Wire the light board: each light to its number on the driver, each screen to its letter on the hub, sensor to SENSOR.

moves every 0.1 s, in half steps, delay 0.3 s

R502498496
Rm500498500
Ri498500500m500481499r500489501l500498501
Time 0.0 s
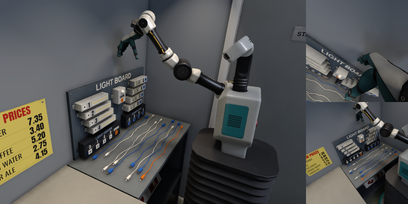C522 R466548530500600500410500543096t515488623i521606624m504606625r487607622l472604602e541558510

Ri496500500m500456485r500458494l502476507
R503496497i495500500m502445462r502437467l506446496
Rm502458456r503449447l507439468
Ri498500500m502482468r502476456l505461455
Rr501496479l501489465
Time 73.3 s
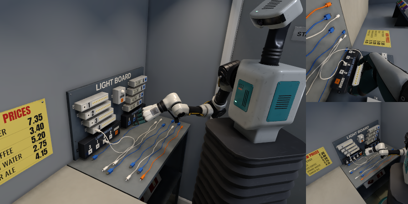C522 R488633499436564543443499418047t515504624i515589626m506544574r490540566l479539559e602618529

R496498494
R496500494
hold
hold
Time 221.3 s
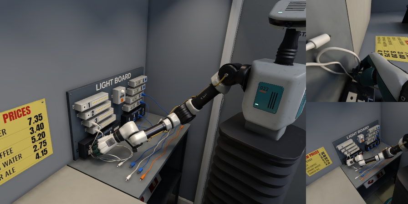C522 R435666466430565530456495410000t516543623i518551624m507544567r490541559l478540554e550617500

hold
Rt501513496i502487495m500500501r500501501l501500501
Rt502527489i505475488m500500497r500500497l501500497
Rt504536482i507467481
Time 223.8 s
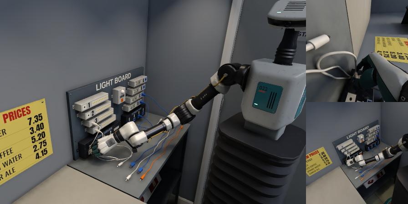C522 R435666465429564530457495410009t515530625i516564625m507543574r490540566l479539559e551618501

R502494495t500506500i500496500
R502492490i500495500
Rt500506500i500495500
Rt500505500i501495500
R501496498t500505500i501495500
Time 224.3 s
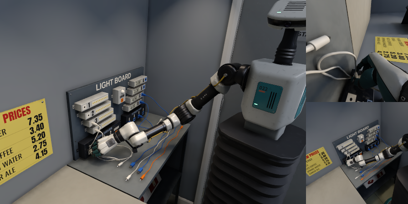C522 R435666465429564530457495410005t515532625i515562626m507543574r490540566l479539559e551618501

Rt500506498i501494498
R499496502t501516494i502484494m500500498r500500498l500500498
R496496505t502525489i504475489m500500497r500500497
R499496508t502527489i505474489m500500497l501500497
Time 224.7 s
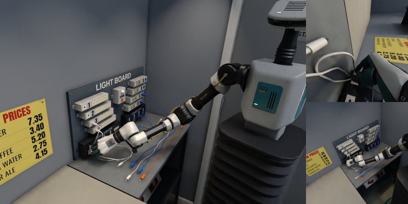C522 R435666464429564530457495410000t515536625i516558626m507543574r490540566l479539559e551618500

R500498511t501522491i504478491m500500497r500500497
R496500514t500517494i502484494m500500497r500500497l501501498
R490500513t500509497i502491497m500500497l500500498
R485500513t500510496i502489495r500501498l500501498
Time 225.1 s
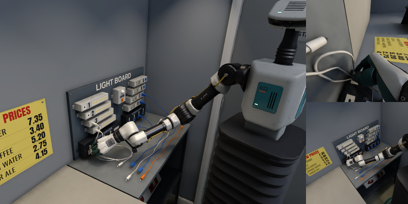C522 R435665465429564530457495410000t517542624i517553625m507544571r490540563l479539557e550618500

R481498513t499511496i502488495
R478500514t499512495i502486494
R477500516t498513495i502485494
Rt499514494i503484493
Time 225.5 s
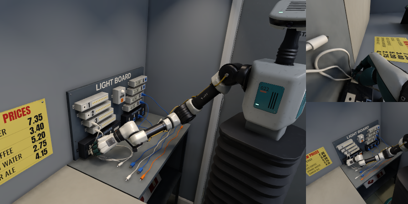C522 R435665465429565529457494410000t518544623i517553625m507544568r491541560l479540554e550617501

R495504506t500515493i503483492m500500499r499501499
Rt501516493i503481491
Rt499512495i497485493
Rt500506498i496491496
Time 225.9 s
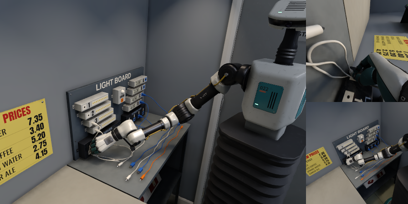C522 R432664467429564529457494410000t517544623i520554625m507544568r491541560l479540554e548616500

Rt501502499i500495498m500500501r500500501l500500501
Rm500500502r500499502
Rt502501500i501496499r500500502l500500502
R504502502t502496501i500501500m500500502r500500502l501499502
R506504501t501489501i499507500m500499504r500500503l501498503
Rt500488501i498509500m499500505r500500502l501498503
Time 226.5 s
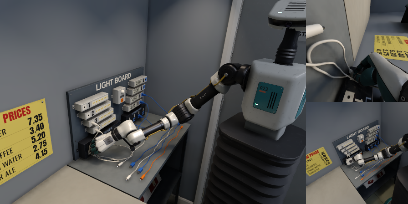C522 R432665467429564529457494410000t514543623i517554625m507544568r490541561l478541555e548616500

R507502499t500491501i498509501m500500502r500500502l500500502
R512500492i499506501m500500502r500500502
R518498488m500500501l500500501
R522500486i500500499l500500501
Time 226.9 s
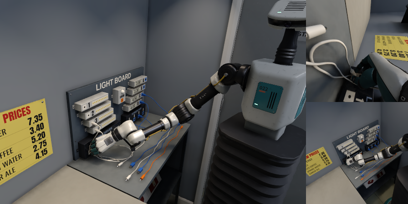C522 R432666468429564530457495410004t515533624i515561625m506543573r490541564l479538558e549617500

R518498490i500499500r500499501
Ri500499500
hold
R503498499
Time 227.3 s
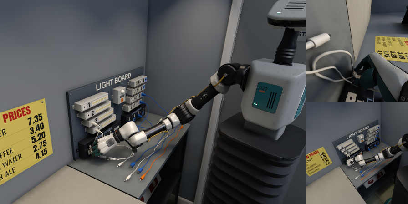C522 R435666466429564530457495410008t515530625i515564625m506543574r490541565l479539559e551617501

hold
Rt500506500i501495500
R501500498
R500504496i501495500
Rt500505500i500495500
Rt500501500i500499500
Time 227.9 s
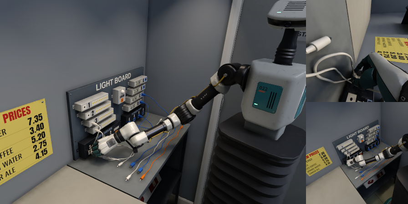C522 R435666465429564530457495410007t515531625i515563626m506543574r490540566l478539560e551618501

Rt501509497i501492497m500500499r500500499l500500499
Rt501510497i502491497m500500497r500500497l500500498
R499496502l501500497
R497496503t500510497i501491497m500500497r500500497
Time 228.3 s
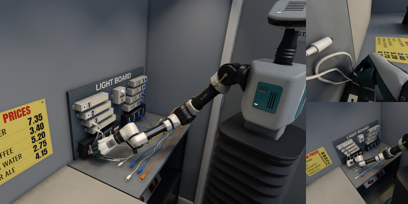C522 R435667465429564530457495410000t515536625i516558626m506543574r490540566l478539560e551618500

R496492505t500510497i501490497m500500497r500500497l501501498
R496488505t500508498i501492498r500501498l500501498
R494490508i501492498
R489494510
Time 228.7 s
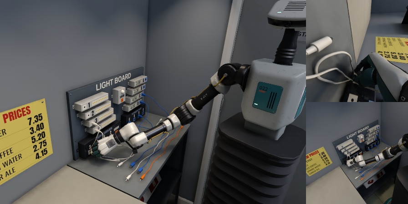C522 R435667465429564530457495410000t516538624i517557625m506543571r490540563l479539557e551618500

R486496511m500500501r500500501l500500501
R482494512
R481496513
R480496515
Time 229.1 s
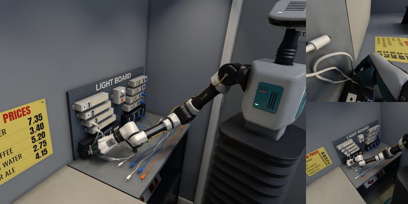C522 R435666465430565529457494410000t517538625i517557626m506544569r490541561l479540555e550618500

R480498515
hold
hold
R491498509
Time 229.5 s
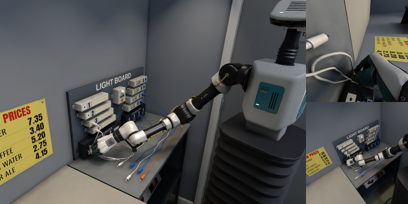C522 R434666466430565529457494410000t518537625i517556626m506544570r490541562l478540556e550617500

R500498504
R504500502
R505500498
Rt499509497
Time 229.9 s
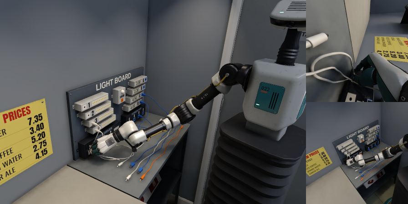C522 R434666466430565529457494410000t518537625i517556626m506544570r490541562l478540556e549617500

Ri501492497
R497496503
R490496507
R488496508
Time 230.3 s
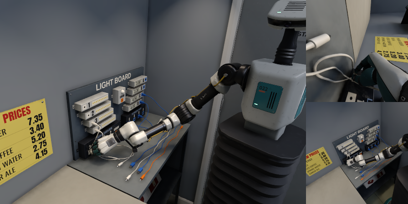C522 R435666466429564530457494410000t516538625i516556626m506544570r490541562l478540556e551617501

R484496510
R482498512
R481498513
R478498514
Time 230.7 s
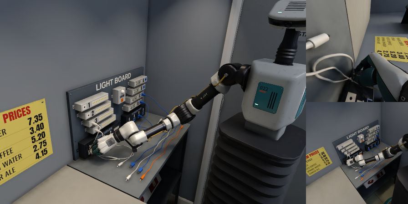C522 R435666466430565530457494410000t517538625i517556625m506544570r490541562l478540556e550617501

R477498516
R477498516
hold
hold
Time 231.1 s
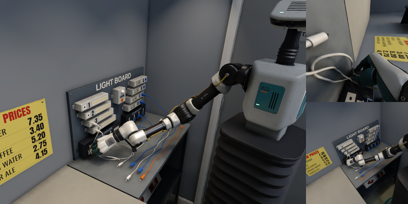C522 R434666466430565529457494410000t518537625i517555625m506544570r490541562l478540556e549617500

hold
hold
hold
R494502504t493509497m500500501r500500501
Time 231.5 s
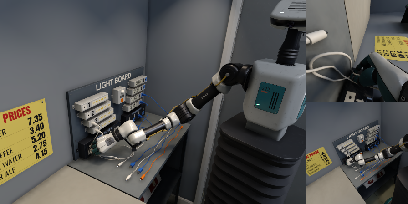C522 R433665467430565529457494410000t522537625i517557626m506544570r490541562l478540556e549616500

R504502500t493502499i500497499m500500502r500500502l500500501
R504502500t492495500i499503500m500500502l500500502
R503502499t493493500i499505500m500500502r500500502
R504500495t494492500i499504499m500500502r500500502
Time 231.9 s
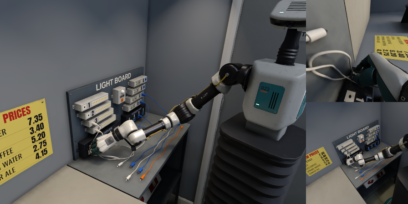C522 R433665467430565530457494410000t523538625i516558626m506544570r490541562l478540556e549617501

R511498490t498496500i500503499m500500502l500500501
R515496487t500499500i500502500
R514498489i500501500r500500501
Rl501499501
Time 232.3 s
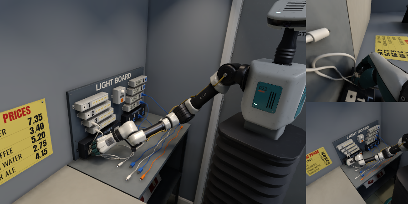C522 R433666467430564530457495410007t515531624i515562626m506544573r490541565l478540558e550617501

Ri500499500
R503498499
hold
hold
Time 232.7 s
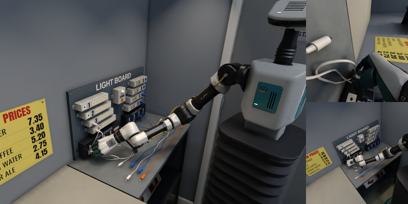C522 R435666465429564530457495410008t515530624i515564625m506544574r490540566l478540559e551618501

hold
R499492502t500505500i500495500
R496490505
R496490505t500505500i500495500
Rt500505500i501495500
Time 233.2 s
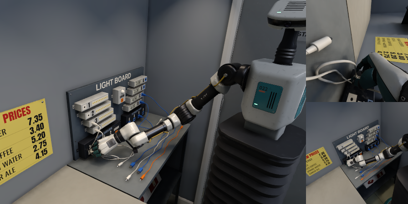C522 R436667465429564530457495410008t515530624i515563625m506544574r490540566l479539560e551618501

Rt500499500i501495500
Rt500505498i501494498
R499496502t500509497i501491497m500500498r500500498l500500499
R497496503r500500497l500500498
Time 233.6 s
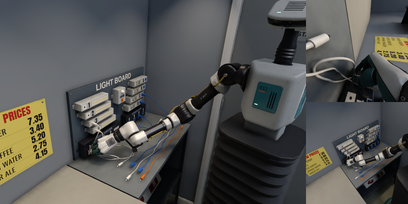C522 R435666466429564530457495410000t515536625i516558626m506544574r490540566l479539560e551617501

R495496502t500509498m500500497
R496498500l500500498
R493498501
R489498504
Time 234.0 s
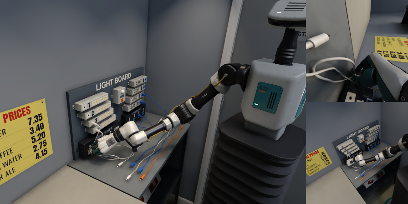C522 R435666466429564530457495410000t516536624i516555625m506544572r490540564l479539558e550617501

R486498507r500500499
R484496510
R482496512
R479496513
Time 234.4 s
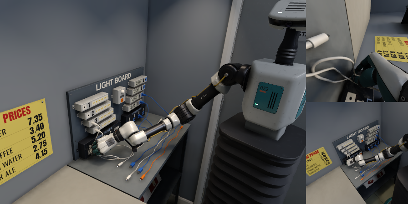C522 R434666466430565530457494410000t517536625i516555625m506544571r490540563l479539557e550617501

R480498511t497510497i502491497m500500499
R480498511t495512496i502490496
Rt495513496i502488496r500501499l500501499
hold
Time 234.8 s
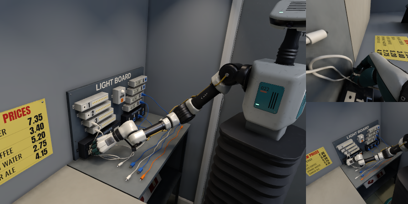C522 R433666467430565530457494410000t522536625i516556626m506544571r490540563l479539557e549617500

R481500507t494514495i502486495m500500499
Rt494515495i502484494m500500498r499500499
Rt494517495i502483494l500500499
R489500504t494514495i502486494
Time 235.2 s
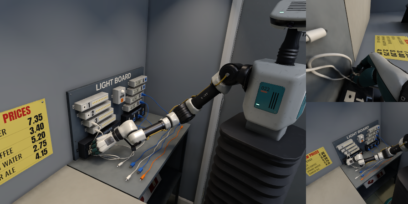C522 R433665467430565530457494410000t523536624i517557626m506544570r490541562l478540556e549616500

R500500500t492505498i500495498m500500502r500500502l501500501
R505500498t492495499i499506499m500499504r500501503l501498503
Rt492491500i498509500m500499504r500501503
R505496498t493490501i499509500m500499503r500500502l500499503
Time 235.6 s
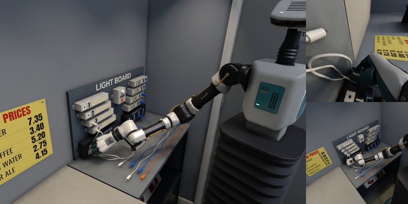C522 R433665467430565530457495410000t523537624i517557626m507544568r490541561l478540555e549616500

R510490493500500500500i499507500m500500502
R520482489t499498500i500502500r500499501
R528474486r500499501
R538468484i500499500
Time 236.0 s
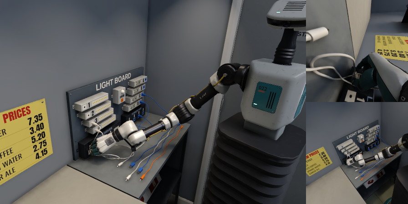C522 R433666467430564530457495410011t515528624i515566625m507543573r490541564l479538559e550617501

R544462480i500499500
R539468482
R522482490
hold
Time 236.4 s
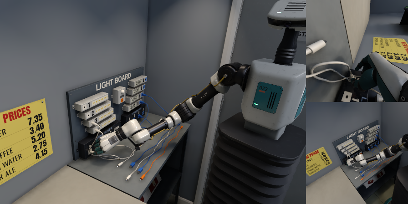C522 R439661464430564530457495410013t515527624i515567625m507543574r490540566l478539559e552617505

hold
hold
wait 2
R497504501t501502499i501497499
R490512502t502513497i502487496m500501498r500500499l501501498
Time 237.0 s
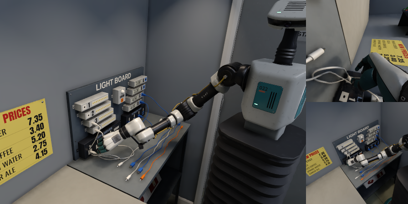C522 R443658463430564530457495410013t515527624i515567625m507543574r490540566l478539559e554616509

R480522504t501504499i501496499m500501500r500500501l501500500
R476522505t501513496i501487496m500500498r500500498l500501499
R477522507t499495502i499505502m500500502r500500501l500500501
R480518506t500505499i500496499m499500500r500500499l500500499
R484514506t499492503i499508503m499500502r500500501l500500501
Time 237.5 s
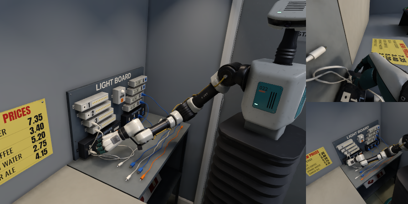C522 R441661463430564530457495410001t516535622i517558623m507544573r490540565l479539558e554617507

R489510504i499505502
R495504502t499493502m500500501r500500501
Rt500497501
Rt500499500
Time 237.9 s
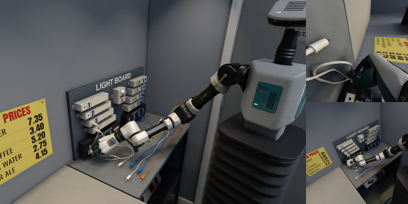C522 R436665465430564530457495410000t516536623i516558623m506544573r490540565l479539559e551618502

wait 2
R501496503t500505500i500495500
R498494504
R498494504501500503500t500505500i501494500
Rt500505500i501494500
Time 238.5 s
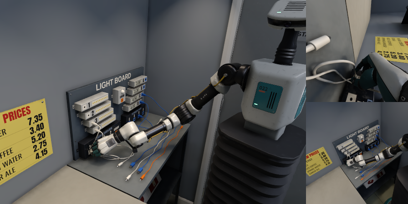C522 R435666465430564530457495410008t515530624i515563626m506544575r490540566l478539559e551618501

Rt500501500i500498500
Rt501514496i502485495m500500498r500500499l501500499
R499496502t503527489i505473487m500500497r500500497l501500497
R497496503t504534483i507466481m500500497
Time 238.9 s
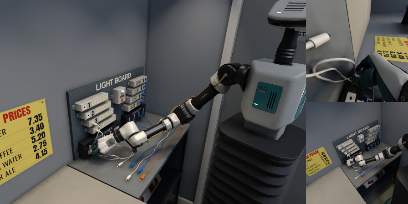C522 R435666466429564530457495410001t515535625i516558626m506544575r490540566l478539559e551618501

R495496502t503528487i506473486m500500497r500500497
R493498501m500500497r500500497l500500498
R492498503t503528487i505473486m500500497l500500498
R489498506t503529486i506472485m500500497r500500497l501501498
